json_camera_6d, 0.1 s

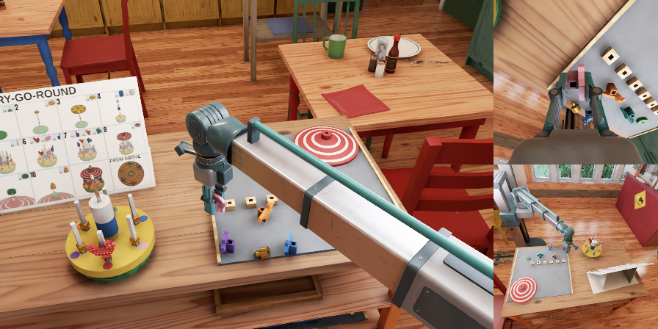R -75 92 1013, 1 77 63, 59 -52 62, 24. Base. Camera 1649, -1 -78 -63
{"arm": {"position": [-0.075, 0.092, 1.013], "rotation": [-0.805, -0.370, 0.464, 0.593, -0.516, 0.619], "gripper": 0.024}, "base": [0.000, 0.000, 0.000]}

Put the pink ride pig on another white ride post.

{"arm": {"position": [-0.125, 0.084, 0.972], "rotation": [-0.539, -0.529, 0.655, 0.842, -0.350, 0.410], "gripper": 0.014}, "base": [0.000, 0.000, 0.000]}
